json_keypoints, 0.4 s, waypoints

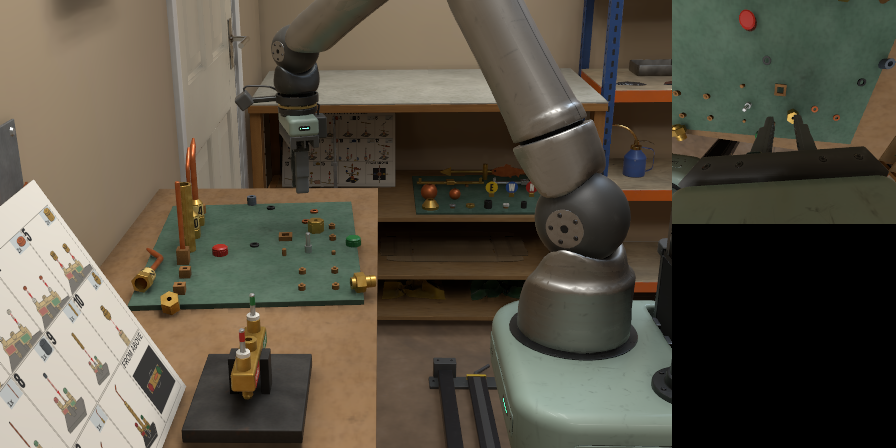R 431 -339 105, 0 0 -100, 27 -96 0, 27. Base. Camera 291 1065 549, 5 -94 -35, -100 -5 -2
{"arm": {"points": [431.3, -338.9, 225.3, 424.5, -316.1, 105.4, 437.3, -361.6, 105.3]}, "base": [0.0, 0.0, 0.000]}

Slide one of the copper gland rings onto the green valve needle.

{"arm": {"points": [430.2, -403.5, 177.8, 423.7, -381.1, 57.7, 436.5, -426.7, 57.9]}}
